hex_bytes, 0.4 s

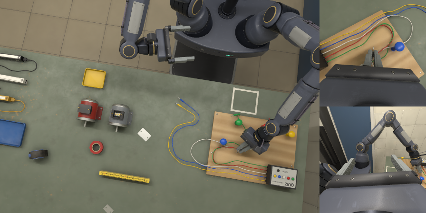R 102 905 371, 99 7 10, 10 -5 -99, 110. L 360 1182 -23, -41 82 -40, -70 0 71, 6. Base. Camera 2056, -1 99 15, 100 1 0

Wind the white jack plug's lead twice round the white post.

80180080580080080000076340B77A7FF82D800FF2800800800
